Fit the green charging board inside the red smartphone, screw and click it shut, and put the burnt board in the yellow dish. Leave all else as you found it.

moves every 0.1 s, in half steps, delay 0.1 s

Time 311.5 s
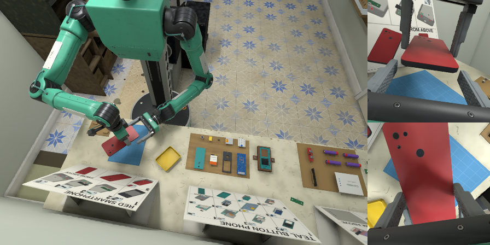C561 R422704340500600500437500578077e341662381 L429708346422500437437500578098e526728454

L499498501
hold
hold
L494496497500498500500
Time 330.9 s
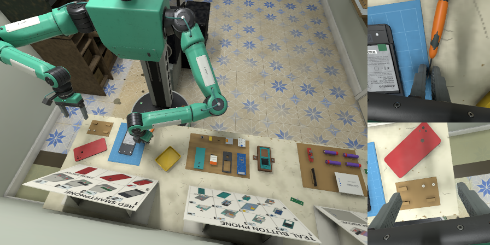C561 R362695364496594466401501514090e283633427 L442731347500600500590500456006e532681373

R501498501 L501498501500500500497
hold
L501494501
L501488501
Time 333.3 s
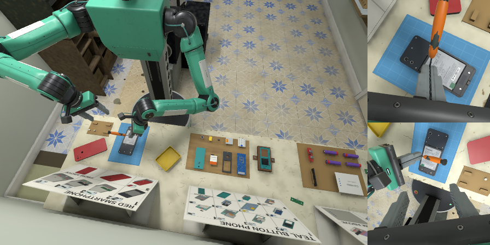C561 R406668350528596507408529475066e311624393 L427713347447581477476512596001e528711400

R501498501500500500494 L472466514500492551500
R500498503500500500494 L469462517490506552500e507532566
R500498503500500500494 L470460519483512551500
R501498501500500500494 L473464519483512545500
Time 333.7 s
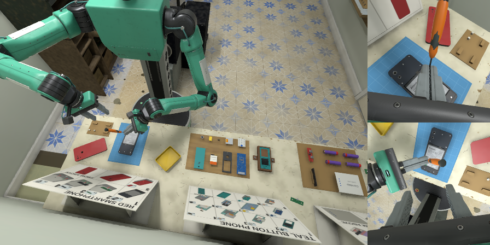C561 R407668350528596508408529474054e312624392 L421707349423558473465498594001e528719414

R500500500500500500494 L479472516486510534500
R499500501500500500494 L484480510490506524500
R500498503499500499494 L492488506494504514500
R500498503499500499494
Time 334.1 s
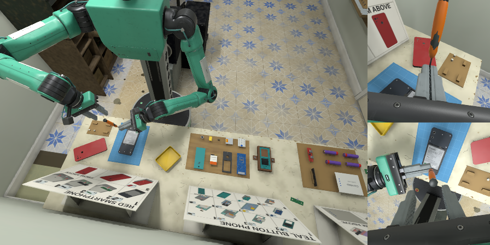C561 R407668350528596509408529474042e312624392 L416701352409534474472499596001e529722422

R500498503500500500495 L500498503499500501500
hold
hold
R501506501
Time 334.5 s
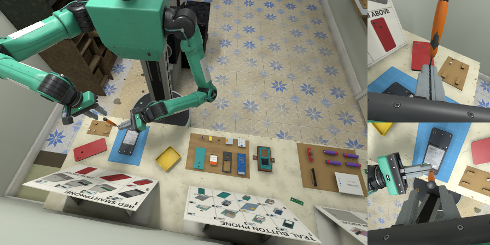C561 R407668350529595508408530474033e312624392 L416700352409531474473500596001e530722423

R503518503499500501500
R506532503
R509546503
R514562506
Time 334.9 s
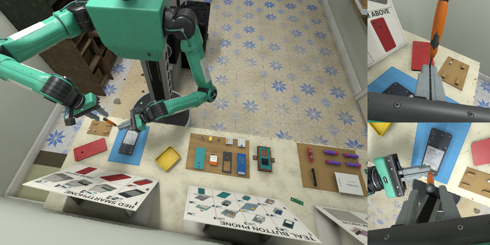C561 R408672350528596508408529474033e312626392 L416700352409531474473500596001e530722423

R518570507
R523572508
R520566508
R516550507
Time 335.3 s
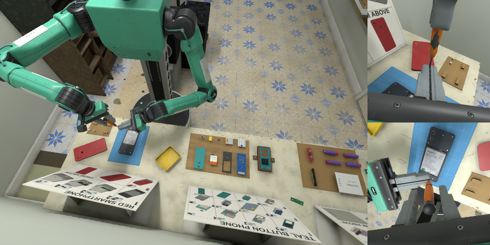C561 R412688351528596508408529474033e315635389 L416700352409531474473500596001e529722423

R510530504
R506516503
R503510503
hold
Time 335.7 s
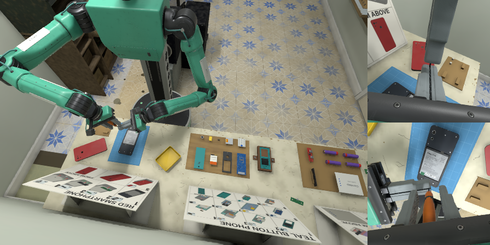C561 R414694351528596508408529474033e316638389 L416700352409531474473500596001e530722423

hold
hold
R500500503500500500466
hold
hold
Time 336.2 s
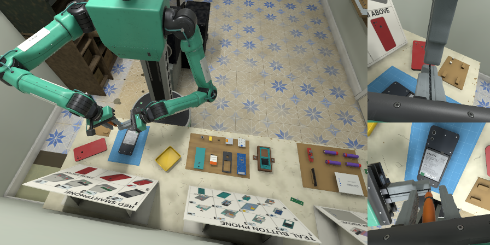C561 R414695351528596508408529474025e316638389 L416701352409531474473500596001e530722423

hold
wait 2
L500496503499500501523
hold
hold
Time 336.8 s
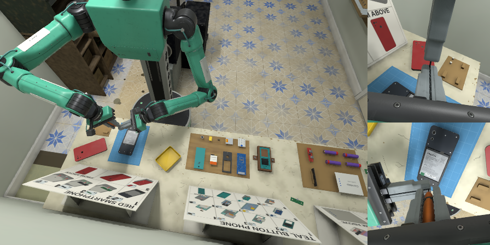C561 R414695351528596508408529474014e316638389 L416700352408531474473500596018e530722423

hold
L506498503
L517494506
L537490511501498499500
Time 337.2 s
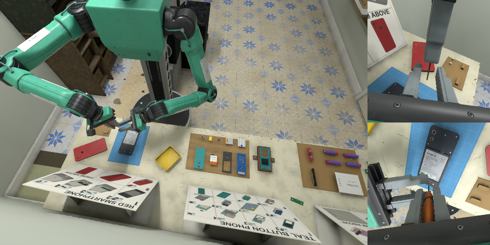C561 R414695351528596508408529474014e316638389 L416700352408530474473500596024e530722423

L555484515503496497500
R501500504501502501500 L571486514507490493500
R503502506501508501500 L578492509513482487500
R509508511503522506500 L576502502520472483540
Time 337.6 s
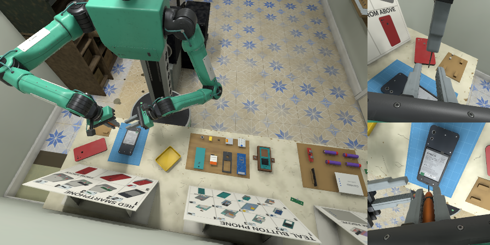C561 R414695351528596508408529474014e316638389 L427698355410533471469498595024e539719427

R513518518506540511500 L572510495524464479540
R520528525509562517500 L571516491527460476540
R527538535510582521500e535488476 L571520488528458474522
R531542539511596523500e545494471 L569520487527456473500
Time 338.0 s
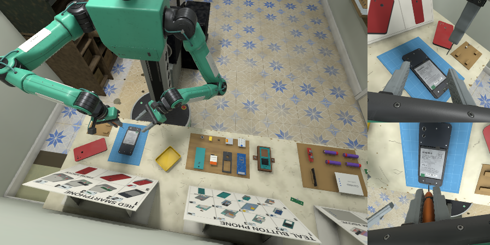C561 R416699355522597505403522503014e319638387 L443699354425551458446489584068e544718431

R533544541510600524500 L568520488528458472500
R530542538507596521500 L568518488530458473500
R526538534503586520500 L568518488530456473500e483498463
R519528527501568516500 L568518488528456472500e494488455
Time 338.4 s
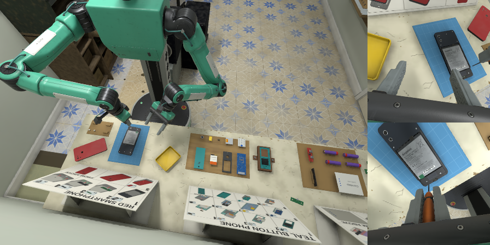C561 R424709363506600500431504573014e333638380 L460704351454575452419486557071e543717426

R513518518501546510500 L566518490528458472500e519466440
R509510511501526504500 L564518490527460473500e535452433
L558516490524464479500e539446440
L545510494520472483500e532454453
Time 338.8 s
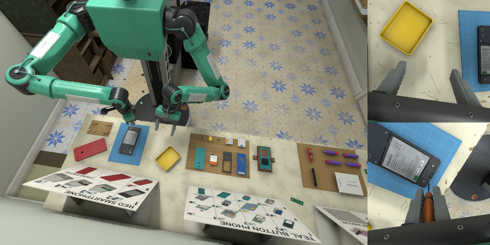C561 R427713366500600500455500589014e337640378 L472708349480589458405493531071e547711417

L530506498513482487500e521466467
L516502501507490493500e510482482
R497498503
hold
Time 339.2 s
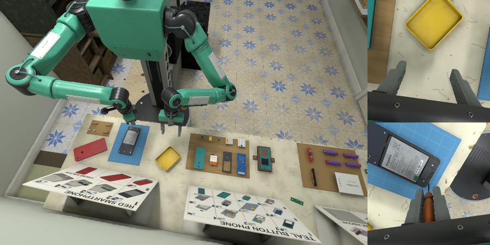C561 R427713366500600500456500590014e337640378 L480710348494594466401500515071e552703410

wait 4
R497498503 L496500501
hold
hold
hold
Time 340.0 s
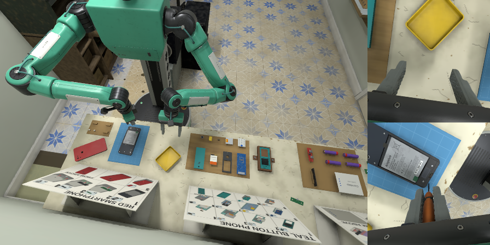C561 R426713367500600500456500590014e337640378 L479710348494594466401500516071e552704410

R503508497500502500500
R507516493500504500500
R510520490500506500500
R510518490499506501500
